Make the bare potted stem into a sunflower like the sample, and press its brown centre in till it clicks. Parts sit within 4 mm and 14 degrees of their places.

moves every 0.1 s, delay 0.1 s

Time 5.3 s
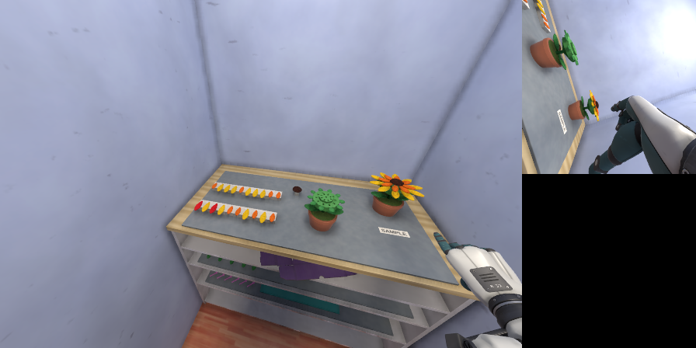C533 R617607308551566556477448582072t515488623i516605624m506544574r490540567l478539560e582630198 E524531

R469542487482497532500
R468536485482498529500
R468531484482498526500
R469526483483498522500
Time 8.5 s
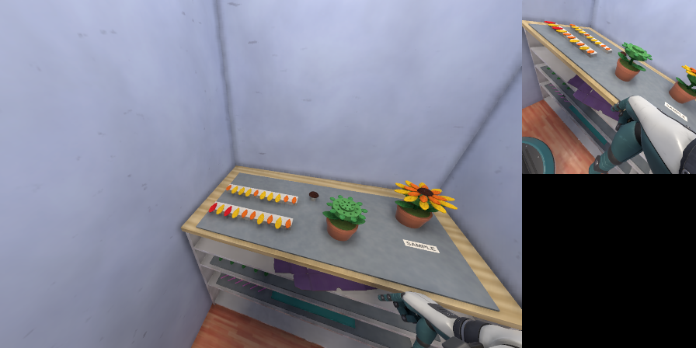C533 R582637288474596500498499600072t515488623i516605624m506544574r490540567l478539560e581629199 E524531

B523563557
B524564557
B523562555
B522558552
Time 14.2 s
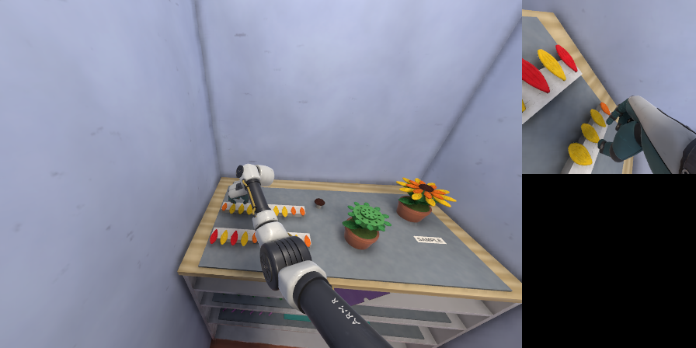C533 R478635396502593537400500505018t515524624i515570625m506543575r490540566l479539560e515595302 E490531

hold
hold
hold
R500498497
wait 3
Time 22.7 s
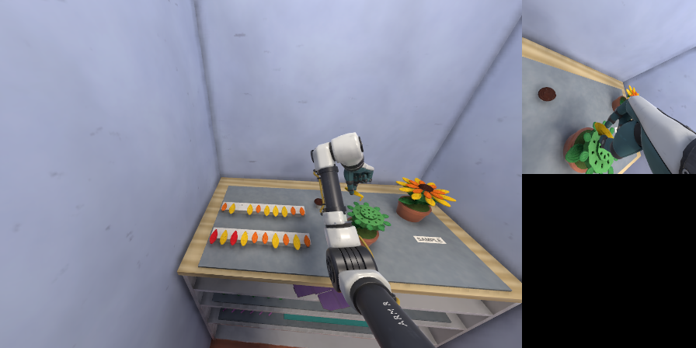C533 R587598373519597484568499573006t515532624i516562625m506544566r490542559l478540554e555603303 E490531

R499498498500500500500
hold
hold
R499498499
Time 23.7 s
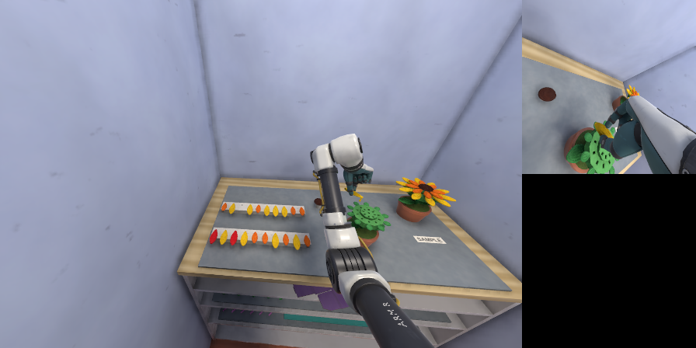C533 R586599373519597485568498573006t515532624i516561625m506544566r490542559l478540554e555604303 E490531

R499516497
R500510498500500501500
R499504499
R499501499
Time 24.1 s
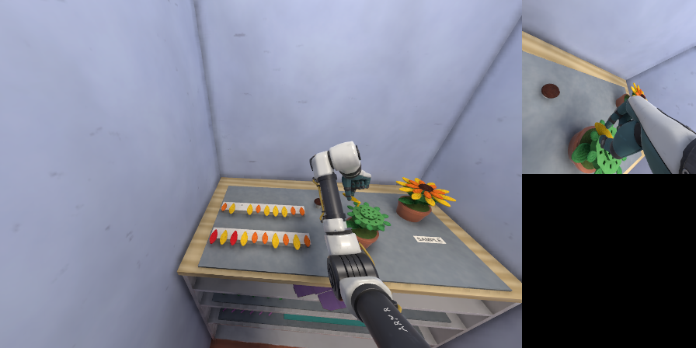C533 R586606373518597484568499573006t516531624i516561625m506544566r490542559l478540554e555607301 E490531

hold
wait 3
R499499498
R499501497500499500500
R499503497500498500500
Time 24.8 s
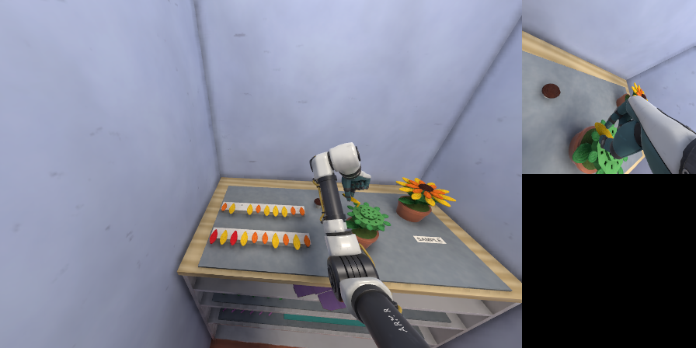C533 R586606373518597484568499573006t516531624i516561625m506544566r490542559l478540554e555607300 E490531

R499504498
R499505499
R499505499
R499505499
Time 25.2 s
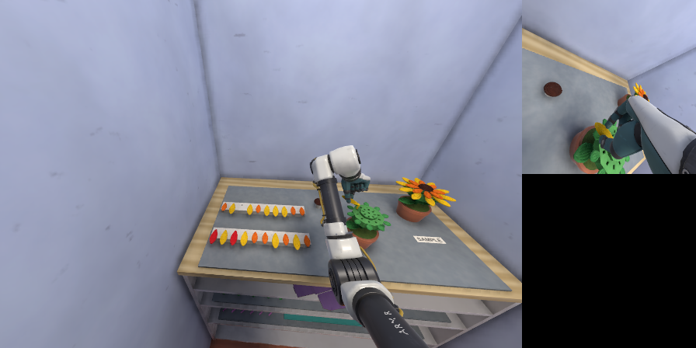C533 R586608373518597484567500574006t516531624i516561625m506544566r490542559l478540554e556609299 E490531

R499504499
R499504499
R499504499t500504499i500497499
R500504498m500500501r500500501l501500501
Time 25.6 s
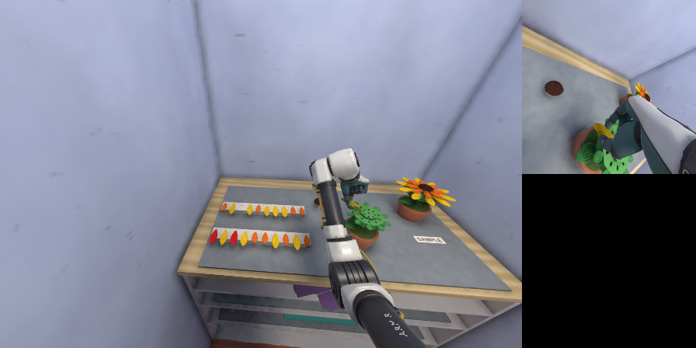C533 R586611373518597484567500574006t516531624i516561625m506544566r490542559l478540554e556610298 E490531

R500504498
R500504498t500503500r500499501
R499503499
R499501499
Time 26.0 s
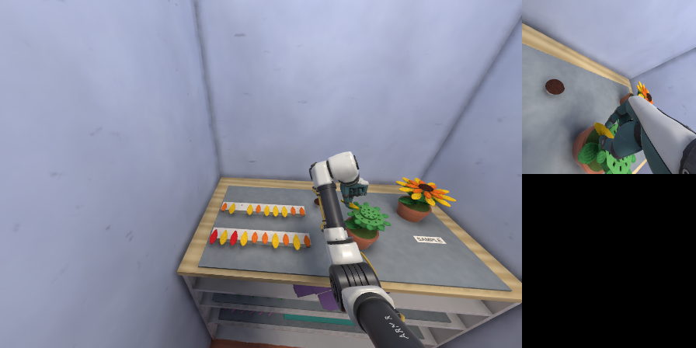C533 R587613373518597484567500574006t516531624i515561625m506544567r490542560l479540554e556611297 E490531

hold
hold
hold
Rt500502500i500498500
Rt500501500i500499500
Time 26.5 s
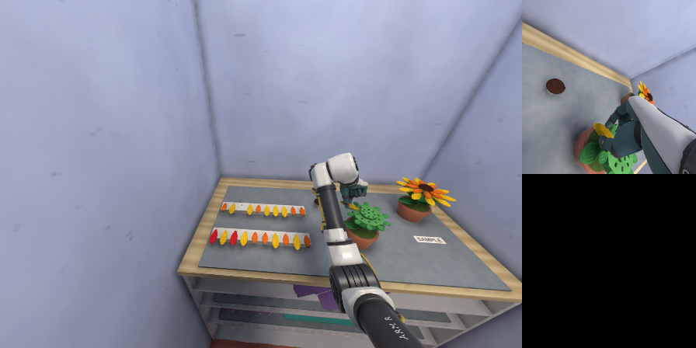C533 R587614373518597484567500574007t515531625i515561625m506544567r490541560l479540555e556611297 E490531

Rt500498500i500502500
Rt500496500i500504500
Rt500492500i500508500m500500502r500500501l500500501
Rt500494500m500499503r500499503l500500502
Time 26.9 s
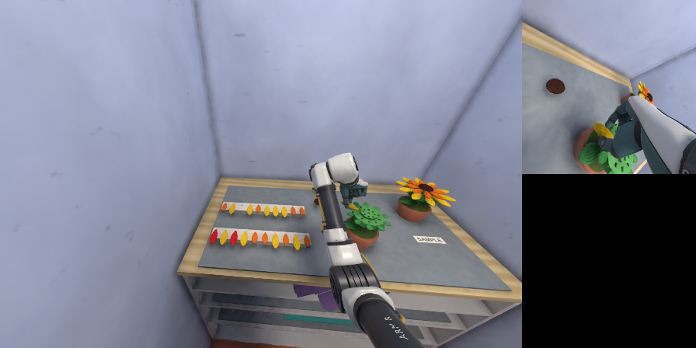C533 R587614373518597484567500574009t515529625i515563625m506544567r490541560l479540555e556611297 E490531

Rm500499504r500499504l500500503
Rm500499503r500499504l500500502
Rm500500502l500500502
Rt500501500m500500502r500500502
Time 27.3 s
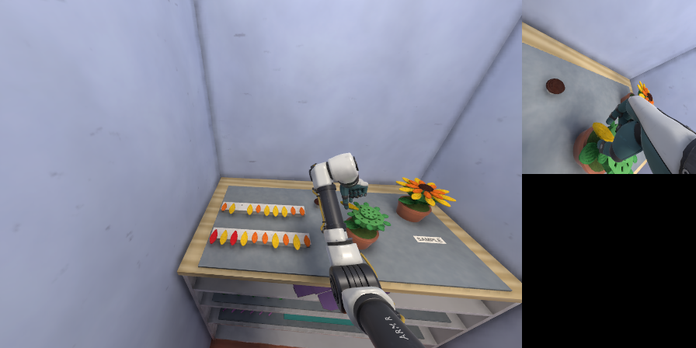C533 R587614373518597484567500574018t515523625i515570625m507543571r490540563l479540557e556611297 E490531

R499496499m500501502
R499491499l500499501
R496486501500498500500
R490482504501494500500
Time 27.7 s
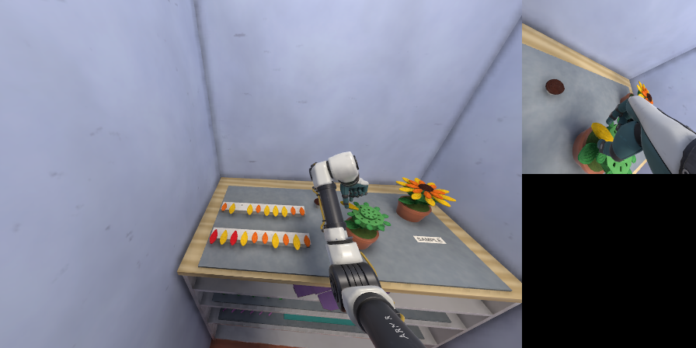C533 R586612373518597484567500574018t515524625i515570625m507543574r490540566l478540559e556611297 E490531

R478485510501488501500
R465492518501481502500m500500501
R452502523501473502500
R442509526501467502500
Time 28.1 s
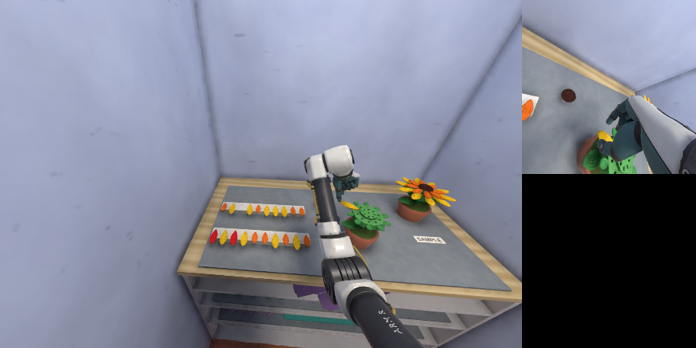C533 R577608378519597489552500586018t515524625i515570625m507543574r490540566l478539559e552609300 E490531

R436512525501464502500
R432513525501463501500
R430514522501461501500
R429515520500461500500
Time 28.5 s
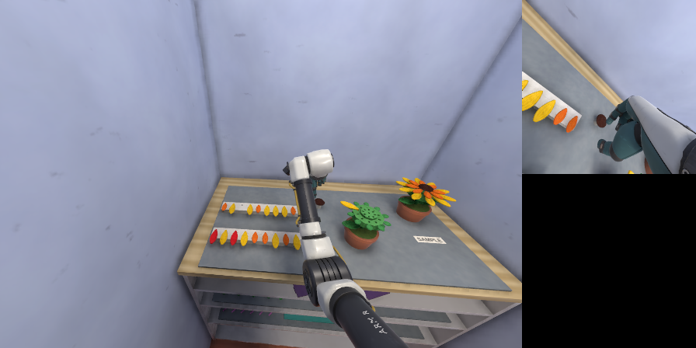C533 R552614389521598499506500600018t515524625i515570625m507543574r490540566l478539559e541609300 E490531

R429516516501461499500
R427517514501460499500
R427516510502460498500
R426515508502460498500
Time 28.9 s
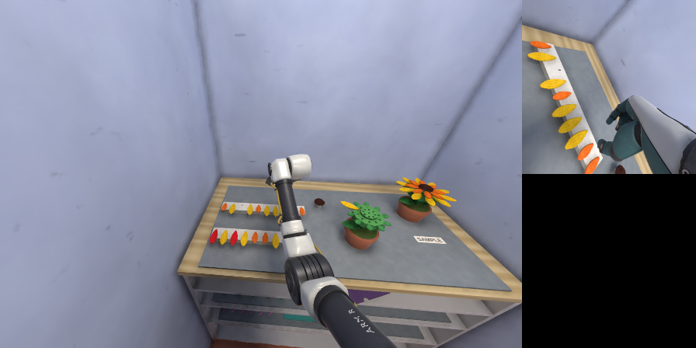C533 R525620396520598510454500589018t515524625i515570625m507543574r490540566l478539559e530607300 E490531

R426515505503460497500
R428515502504461497500
R432514498505463498500
R437514496505466498500
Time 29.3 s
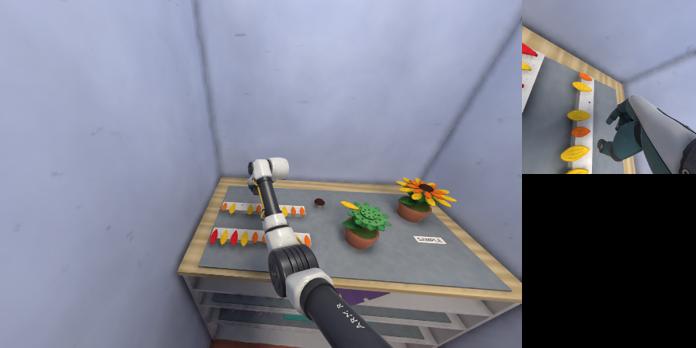C533 R497627399515596523415501553018t515524625i515570625m507543574r490540566l478539559e520600301 E490531

R446512494505470498500
R453511493505474499500
R462510492505480500500
R471511493504485500500
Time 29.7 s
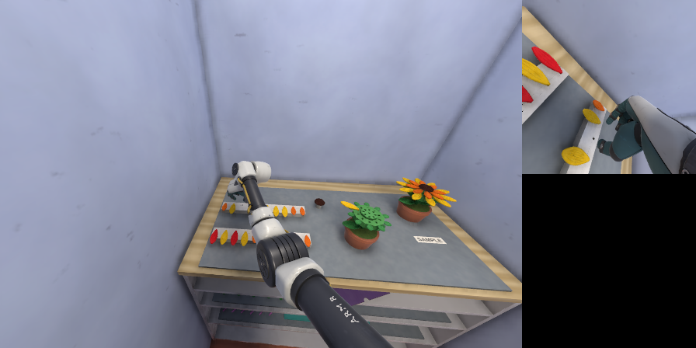C533 R476632398506594534401500517018t515524625i515570625m507543574r490540566l478539559e514592303 E490531

R480511494503490500500
R490509497
R497506498501498500500
hold
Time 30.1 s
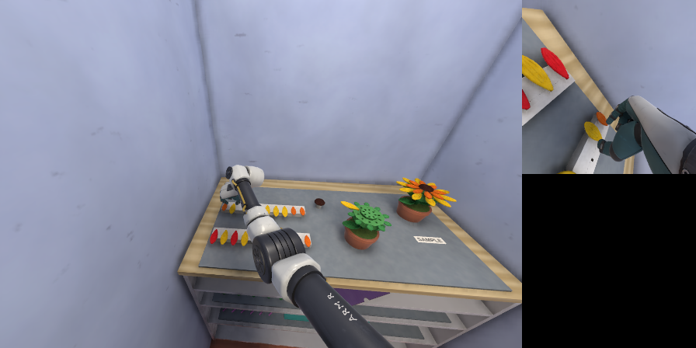C533 R469637396502593537400500505018t515524625i515570625m507543574r490540566l478539559e511589303 E490531

hold
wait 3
R500502499
R499507500
R499511500500501500500
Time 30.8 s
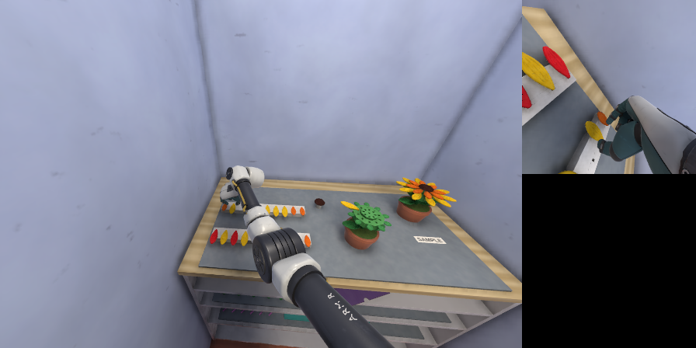C533 R469637396502593538400500505018t515524625i515570625m507543574r490540566l478539559e511589304 E490531

R499511499
R500510498
R500508498500500500500
R500505498
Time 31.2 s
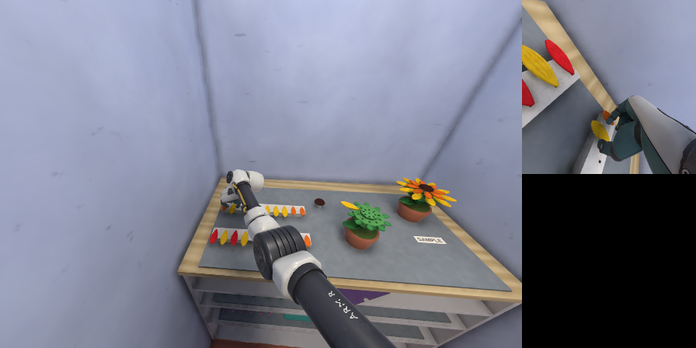C533 R469642397502593537400500505018t515524625i515570625m507543574r490540566l478539559e512587304 E490531

R499503499
R499501498
hold
hold
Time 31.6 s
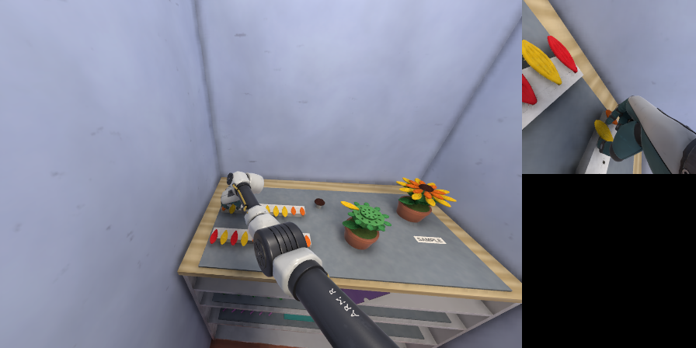C533 R469644397502593537400500505018t515524625i515570625m507543574r490540566l478539559e512586305 E490531

hold
Rt500499499
Rt500506500i500495500
hold
Rt500504500i500495500
Rt500505500i500494500
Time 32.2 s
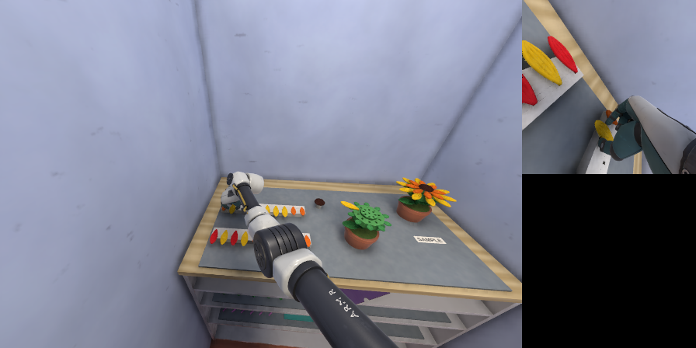C533 R469644397502593537400500505013t515528625i515568626m507543574r490540566l478539559e512586305 E490531

Rt500505500i500494500
Ri500493500
Rt501503499i501495499m500500499
Rt501506498i501493498m500500497r500500497l501500498
